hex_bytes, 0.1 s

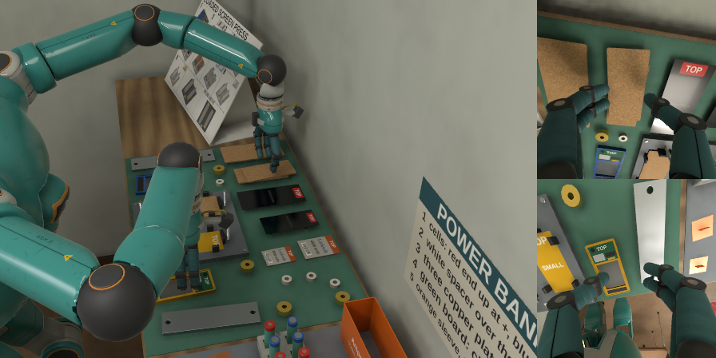R -134 786 818, 0 100 0, 9 0 -100, 46, tips 0 -32 146, 12 31 147, -12 31 147. L 12 820 1242, 0 100 0, 33 0 -95, 46, tips 0 33 146, 12 -31 147, -12 -31 147. Base. Camera 1690, 1 58 82, 100 -1 0

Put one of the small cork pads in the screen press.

800800800800800800A0A8008008008008008008008008007FB7FD841800800800A13800800800800800800800800800800800800
